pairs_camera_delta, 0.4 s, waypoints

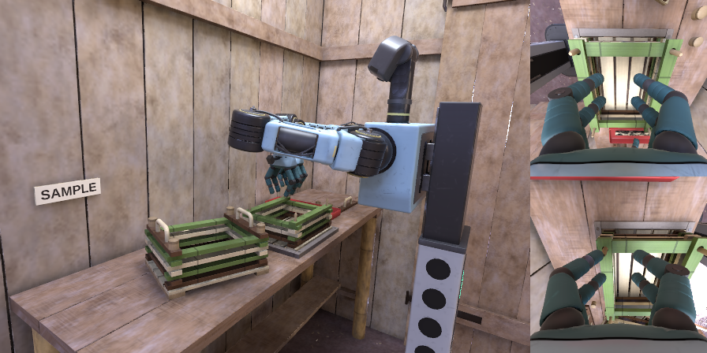R 102 30 1322, -4 98 19, 83 14 -54, 38, tips 19 -27 131, 19 27 131, -19 27 131, -19 -27 131. L 57 47 1120, -3 98 20, -82 -14 55, 38, tips 19 27 131, 19 -27 131, -19 -27 131, -19 27 131. Base. Camera 437, 4 -98 -19

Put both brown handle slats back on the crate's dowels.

R: position x=+130 y=-3 z=+119 rotation rx=-0.1 ry=+0.5 rz=-0.5 grip=+1 thumb thumb_x=+0 thumb_y=+1 thumb_z=+0 index index_x=+0 index_y=+0 index_z=+0 middle middle_x=+0 middle_y=+0 middle_z=+0 ring ring_x=+0 ring_y=+0 ring_z=+0 | L: position x=-170 y=-39 z=-44 rotation rx=-0.2 ry=-0.1 rz=+0.4 grip=+1 thumb thumb_x=+0 thumb_y=+1 thumb_z=+0 index index_x=+0 index_y=+0 index_z=+0 middle middle_x=+0 middle_y=+0 middle_z=+0 ring ring_x=+0 ring_y=-1 ring_z=+0 | base forward=+0 left=+0 turn_left=+0.0
